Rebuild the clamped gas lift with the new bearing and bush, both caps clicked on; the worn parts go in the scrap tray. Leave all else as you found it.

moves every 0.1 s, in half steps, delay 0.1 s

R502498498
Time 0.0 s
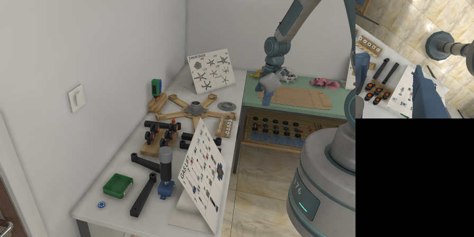C531 R597637508500600500507500400090e614496454

R497494492500502500500
R487490479500504500500
R470482460500510500500
R453474437500516500500
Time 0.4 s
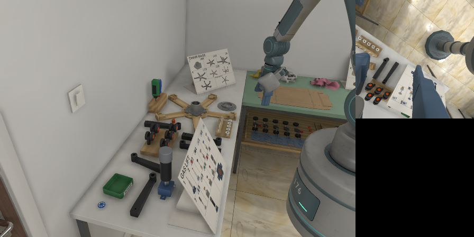C531 R595636506500600500505500400090e614495453

R440470424500522500500
R434468418500528500482
R431466417500532502500
R432464416500534502500
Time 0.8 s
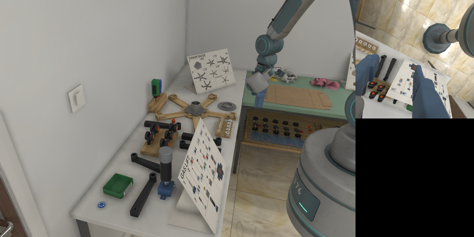C531 R582630491501600501487501401072e610490442

R433466417498536502500
R434468418498536502500
R435468420499538502500
R440468424498538501500
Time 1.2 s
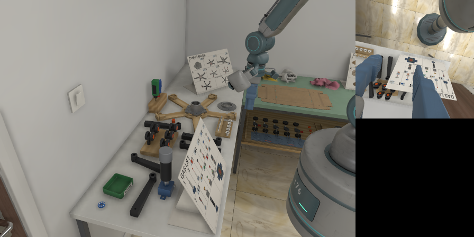C531 R568623474500600501463501407072e607486429

R440468425498538501500
R441470427499538503500
R441470428499538503500
R444470429497538502500
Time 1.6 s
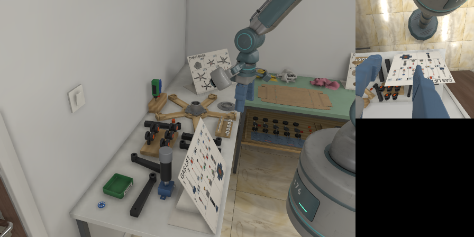C531 R556618459501600501439501421072e606483420

R444470429497538502500
R445472428499538501500
R444470425499538501500
R443470424499538502500
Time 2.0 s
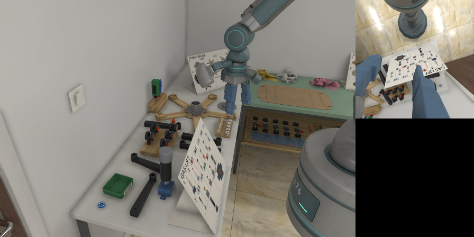C531 R544612445501600501420501440072e605482413

R443470425499538502500
R441470424499538502500
R439468423499538502500
R438468418499538502500
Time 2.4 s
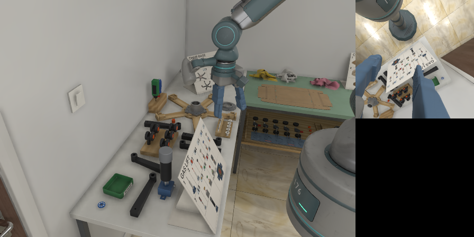C531 R532606430500600501407501464072e603482408

R437468415499536502500
R435466413498536501500
R435464414498534502500
R434466413498530502500
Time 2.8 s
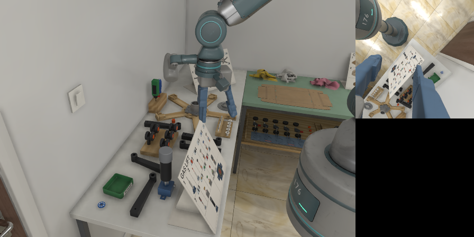C531 R519600413500600501401501490072e599483403

R439470420500524502500
R448474430498520502500
R461478448498514502500
R476484467498508500500
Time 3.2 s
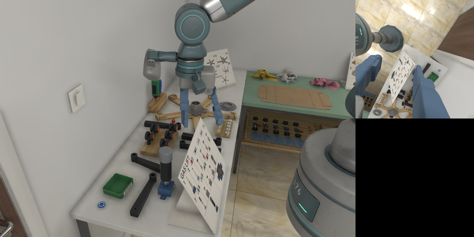C531 R507594397500600501400500507072e592486399

R489490485
R496496494
hold
hold
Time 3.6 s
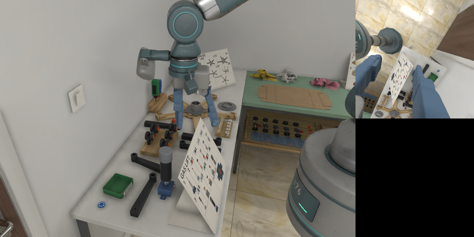C531 R504593394500600500400500509072e590487397

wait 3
R504496502
hold
R506496500
hold
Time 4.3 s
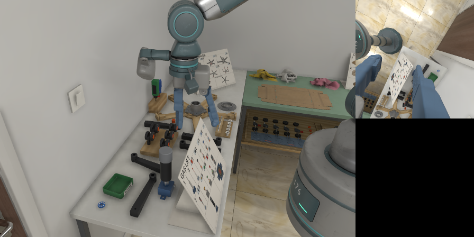C531 R504593394500600500400500509072e590487397

hold
B500499500
B503493499
B507483497
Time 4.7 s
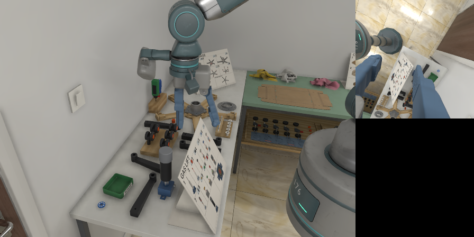C531 R504592394500600500400500509072e590487397

B511470495
B515459494
B519450493
B522443491
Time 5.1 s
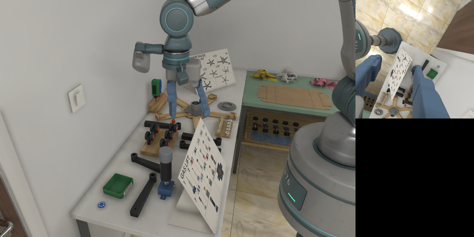C531 R498593409500600500400500510072e585487409

B523438490
B524436490
B524437491
B523440491
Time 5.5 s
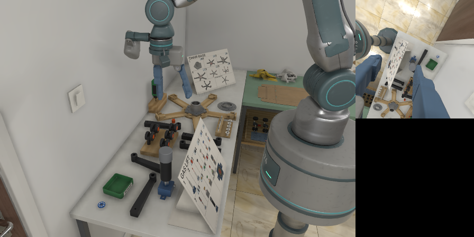C531 R488593437500600500401500513072e575487434

B520445491
R504496497 B517453492
B514463494
B510475497
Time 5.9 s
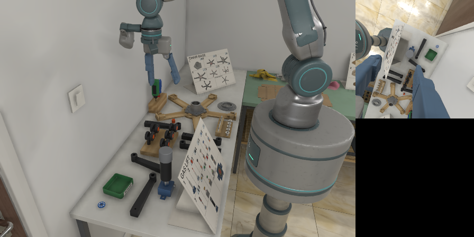C531 R479592463500600500401500515072e566487457

B505487498
hold
hold
R502498500
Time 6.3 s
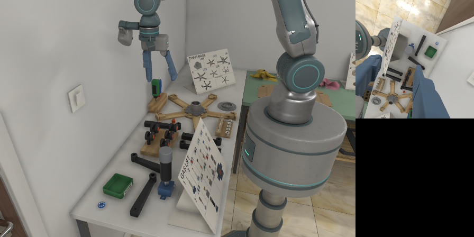C531 R477592467500600500401500515072e563487464

hold
R500500502500502500500
hold
hold
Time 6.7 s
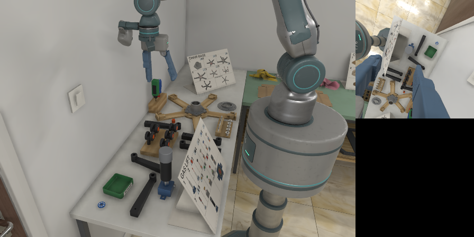C531 R477593467500600500401500516072e563487464

hold
hold
hold
R502500500
R502508500e494512501
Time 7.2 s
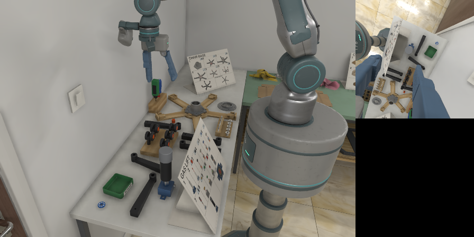C531 R477593467500600500401500516072e563487464

R504518499e496524501
R504528499e496534501
R502534500e496540501
R502544500e494546501
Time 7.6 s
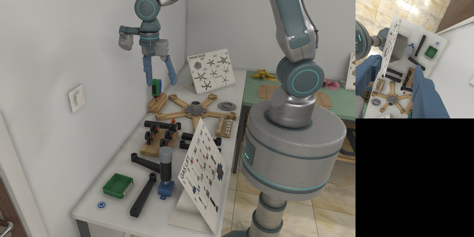C531 R477597467500600500401500516072e563490464

R502552500e492550501
R504554499e492550501
R504546499e494548501
R504544499e494546501
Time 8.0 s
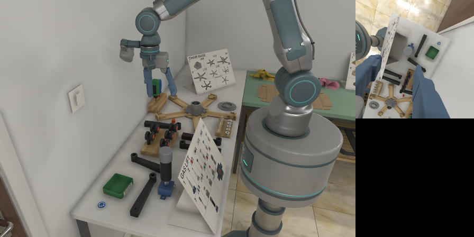C531 R477608467500600500401500516072e562500464

R502538500e496544501
R502540502e494546501
R502538502e496546501
R502542500e496546501
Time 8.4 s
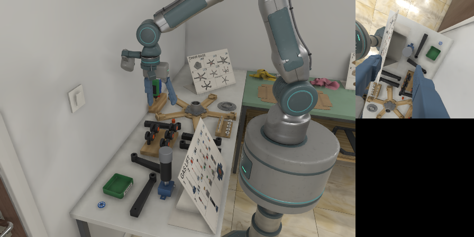C531 R477617467500600500401500516072e562509464

R502540500e496546501
R502542500e494546501
R502540500e496546501
R502542500e496546501
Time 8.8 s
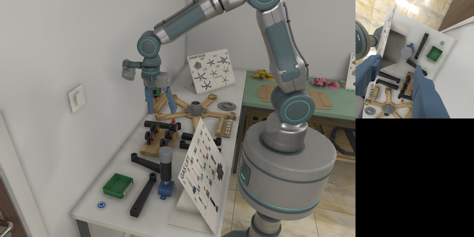C531 R477626467500600500401500516072e562518464

R504540499e496546501
R504542499e496546501
R502542500e496546501
R502542500e494546501
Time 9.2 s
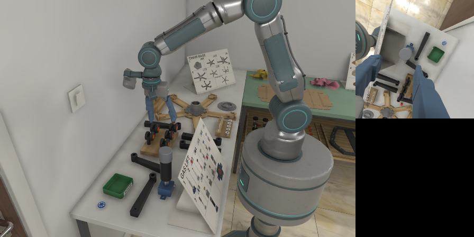C531 R477635467500600500401500516072e562527464

R502540500e496544501
R502540500e496544501
R502540500e496546501
R502542500e496546501
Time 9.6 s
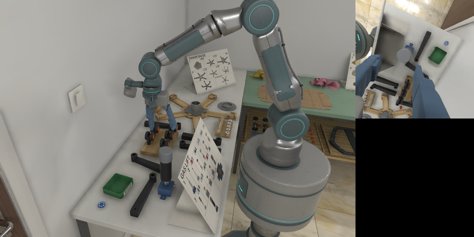C531 R477644467500600500401500516072e562536464

R502542500e496546501
R502540500e496546501
R502536500e498546500
R504530499e502544500
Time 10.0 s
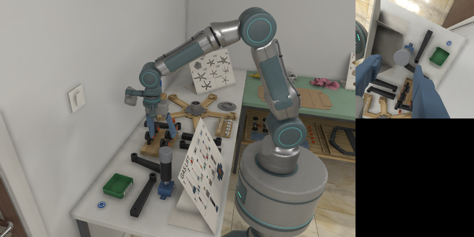C531 R477653467500600500401500516072e562545464

R504522499e500536500
R502514500e498522500
hold
hold
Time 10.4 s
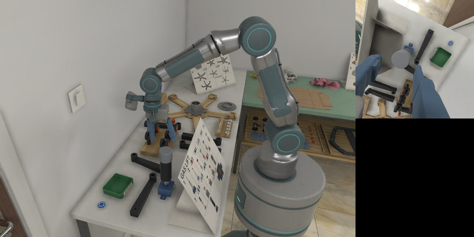C531 R477657467500600500401500516072e563552464

hold
hold
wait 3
R506508499
R510522500
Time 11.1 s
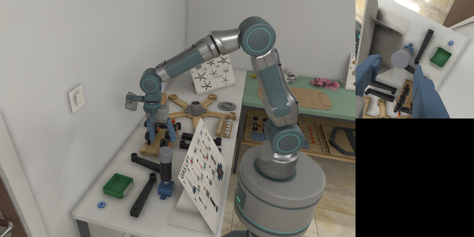C531 R477658467500600500401500516072e563552464

R518542499
R524554498
R520558497
R510554498
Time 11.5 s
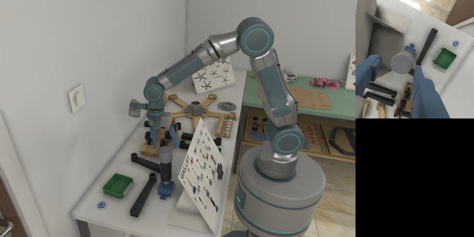C531 R481667467500600500401500516072e562552464

R506546499
R506536499
R506522499
R506512499
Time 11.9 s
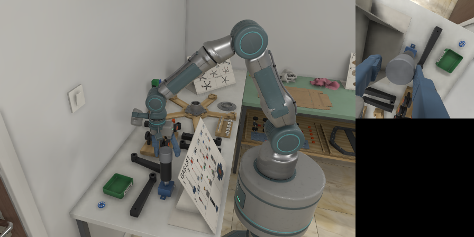C531 R482676467500600500401500516072e558554464

R504504499
hold
hold
R502500500500500500479
hold
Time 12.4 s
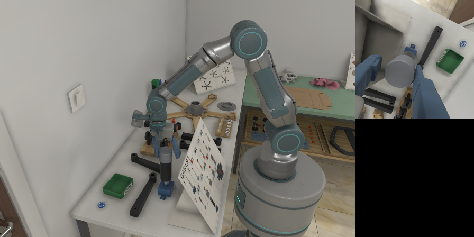C531 R482677467500600500401500516072e557555464

hold
hold
hold
hold
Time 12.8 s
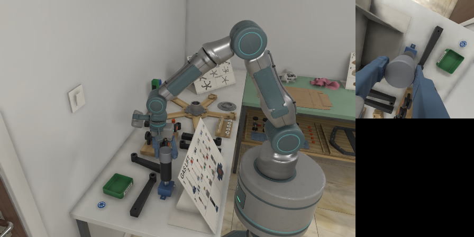C531 R482678467500600500401500516059e557555464

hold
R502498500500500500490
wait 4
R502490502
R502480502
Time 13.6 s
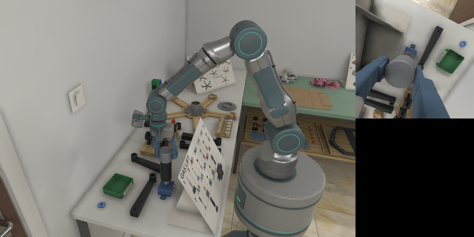C531 R482678467500600500401500516058e557555464

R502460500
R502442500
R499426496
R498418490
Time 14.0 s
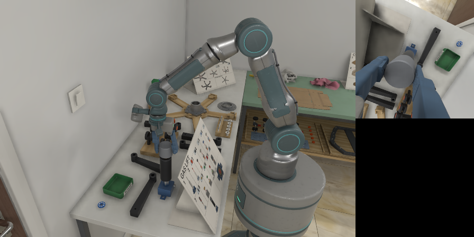C531 R482669467500600500401500516060e561553464

R493430469
R487460447
R480508428
R477548421
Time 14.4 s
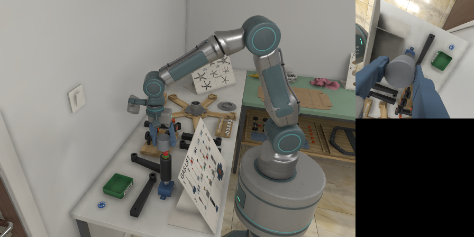C531 R480658459500600500401500516058e565551462

R477576423
R479588430
R483596442
R486600449
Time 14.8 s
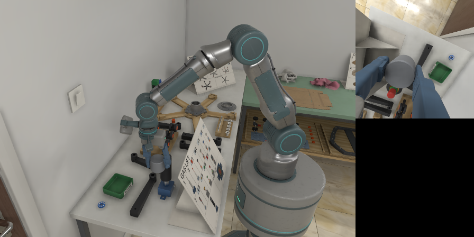C531 R475674444501600501401501516058e555556456

R490604459
R493606467
R494610475
R495608481
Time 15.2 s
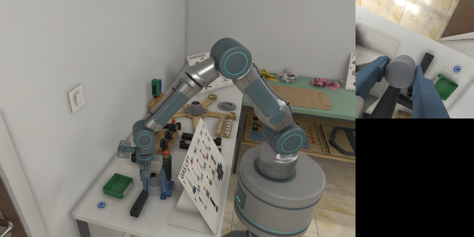C531 R472696435501600501401501516058e542565450

R498600488
R501588492
R502570498
R502554500
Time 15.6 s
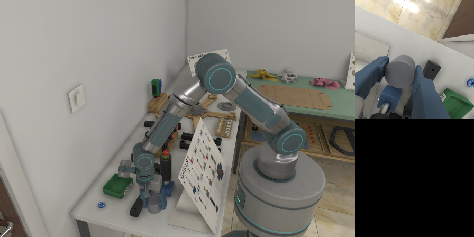C531 R472716433501600500401501516058e531576446

R500534502
R502520502
R502508502
hold
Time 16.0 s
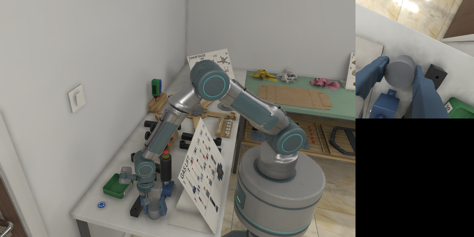C531 R472723433500600500401500516058e527582445

hold
hold
hold
hold
R500496502
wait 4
R502502500
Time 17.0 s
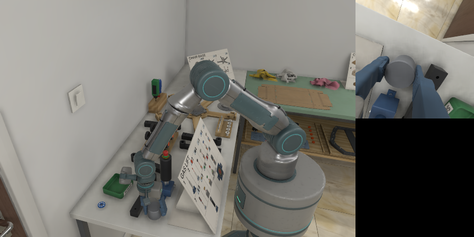C531 R471723433500600500401500516058e526582445

R502506500
R500506502
R500504502
R502506502
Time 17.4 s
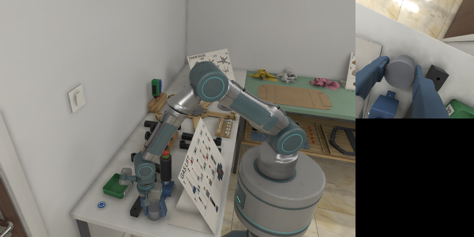C531 R471724433500600500401500516058e526583445

R502498502
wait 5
R502498500500500500512
hold
hold
hold
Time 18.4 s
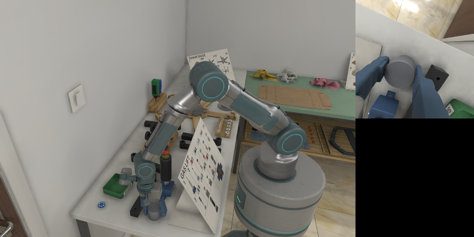C531 R471724433500600500401500516061e526583445

R502496502
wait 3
R498484502
R498464502
R498434502
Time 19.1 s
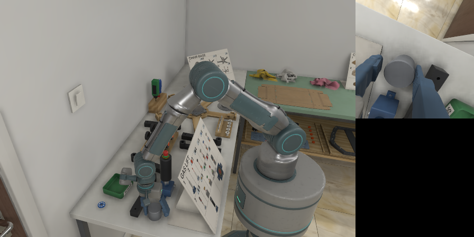C531 R471724433500600500401500516071e526582445

R503412504500500502500
R506394511
R510390523501500504500
R514390534501500504500
